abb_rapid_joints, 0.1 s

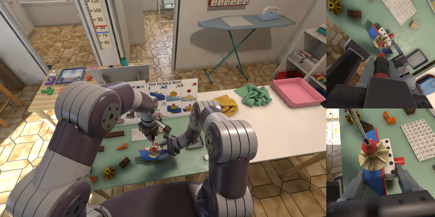R joints 7 36 71 67 88 42 7, 384 -76 69, 13 66 -74, 99 -17 1, 69. L joints -34 18 29 94 2 38 66, 379 -32 273, -1 -2 -100, 55 -84 1, 30. Torso joints 770. Base. Camera 17 -16 901, 63 -12 -77, -19 -98 0
T_ROB_R: MoveAbsJ [6.5,36.1,71.0,67.1,87.9,42.2,7.3], vmax, fine, tool0;
T_ROB_R: g_MoveTo 69.4;
T_ROB_L: MoveAbsJ [-34.0,18.2,28.9,94.2,1.7,38.4,65.9], vmax, fine, tool0;
T_ROB_L: g_MoveTo 30.3;
Set_torso [769.6];
Set_base [0.0,0.0,0.0];

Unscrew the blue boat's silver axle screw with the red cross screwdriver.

T_ROB_R: MoveAbsJ [6.5,36.2,70.9,67.2,87.7,42.3,7.5], vmax, fine, tool0;
T_ROB_R: g_MoveTo 59.1;
T_ROB_L: MoveAbsJ [-34.1,18.4,29.0,94.3,1.3,37.5,95.8], vmax, fine, tool0;
T_ROB_L: g_MoveTo 20.7;
Set_base [-0.1,0.0,0.0];
